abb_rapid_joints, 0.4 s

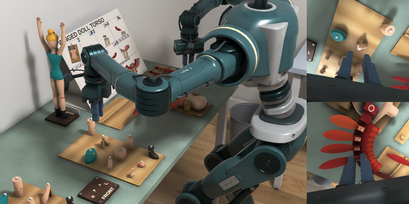R joints 88 40 -96 130 84 -86 -41, 320 -116 103, 0 -1 -100, 75 66 0, 11. L joints 91 80 -91 109 -90 90 -138, 396 399 139, 0 0 -100, 21 -98 0, 22. Torso joints 312. Base. Camera -351 1396 909, 41 -76 -50, -88 -48 1
T_ROB_R: MoveAbsJ [88.1,40.2,-95.9,129.9,84.1,-85.8,-41.5], vmax, fine, tool0;
T_ROB_R: g_MoveTo 11.1;
T_ROB_L: MoveAbsJ [90.7,79.8,-90.8,109.4,-89.9,89.6,-138.1], vmax, fine, tool0;
T_ROB_L: g_MoveTo 21.8;
Set_torso [312.4];
Set_base [0.0,0.0,0.0];

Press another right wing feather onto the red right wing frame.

T_ROB_R: MoveAbsJ [87.5,40.5,-96.0,129.2,84.2,-85.3,-42.4], vmax, fine, tool0;
T_ROB_R: g_MoveTo 5.1;
